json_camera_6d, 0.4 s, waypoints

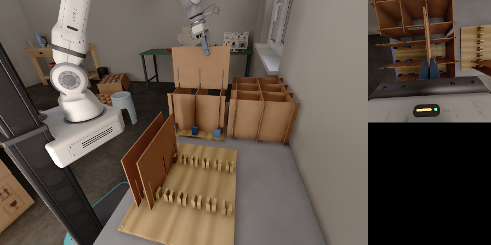R 108 -321 792, 36 84 41, -27 51 -82, 3. Base. Camera 502, -6 -86 -52
{"arm": {"position": [0.108, -0.321, 0.792], "rotation": [0.893, -0.181, -0.412, -0.274, 0.510, -0.816], "gripper": 0.003}, "base": [0.000, 0.000, 0.000]}

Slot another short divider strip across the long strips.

{"arm": {"position": [0.114, -0.214, 0.856], "rotation": [0.893, -0.180, -0.412, -0.273, 0.510, -0.816], "gripper": 0.000}, "base": [0.000, 0.000, 0.000]}
